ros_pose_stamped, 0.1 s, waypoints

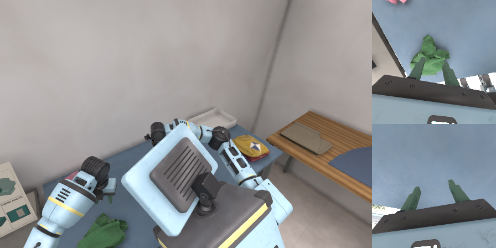R 558 -57 151, 0 -1 -100, 49 -87 1, 70. L 482 262 189, 11 6 -99, -50 -86 -11, 44. Base. Camera -85 290 911, 64 -51 -57, -61 -79 2
right_pose: {position: {x: 0.5583, y: -0.0573, z: 0.1507}, orientation: {x: 0.968, y: 0.252, z: -0.003, w: 0.005}}
right_gripper: {position: 0.0702}
left_pose: {position: {x: 0.4820, y: 0.2623, z: 0.1895}, orientation: {x: -0.962, y: 0.264, z: -0.048, w: 0.042}}
left_gripper: {position: 0.0444}
base: {forward: 0.0000, left: 0.0000, turn_left: 0.000}

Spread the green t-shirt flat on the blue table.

right_pose: {position: {x: 0.5582, y: -0.0571, z: 0.1504}, orientation: {x: 0.968, y: 0.251, z: -0.001, w: 0.009}}
left_pose: {position: {x: 0.4795, y: 0.2592, z: 0.1835}, orientation: {x: -0.982, y: 0.183, z: -0.046, w: 0.030}}
base: {forward: 0.0000, left: 0.0005, turn_left: 0.001}
